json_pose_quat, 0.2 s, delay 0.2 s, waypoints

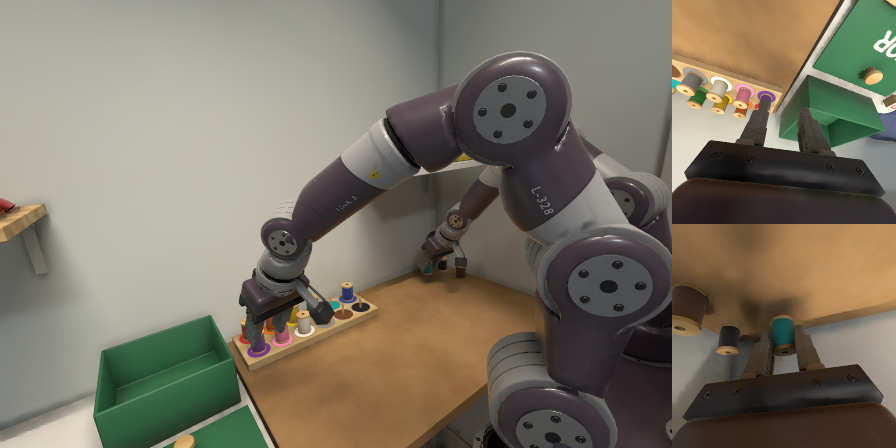R 566 -220 850, 56 -7 -82, 11 99 -1, 31. L 413 374 942, 46 9 -89, -18 98 1, 41. Base. Camera -58 519 1246, 81 -52 -25, -55 -83 -7
{"right": {"position": [0.566, -0.220, 0.850], "rotation": [0.296, 0.049, 0.954, -0.019], "gripper": 0.031}, "left": {"position": [0.413, 0.374, 0.942], "rotation": [0.238, -0.088, 0.967, 0.025], "gripper": 0.041}, "base": [0.000, 0.000, 0.000]}

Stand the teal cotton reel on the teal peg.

{"right": {"position": [0.533, -0.157, 0.864], "rotation": [0.295, 0.021, 0.955, -0.009], "gripper": 0.029}, "left": {"rotation": [0.241, -0.085, 0.966, 0.025]}}
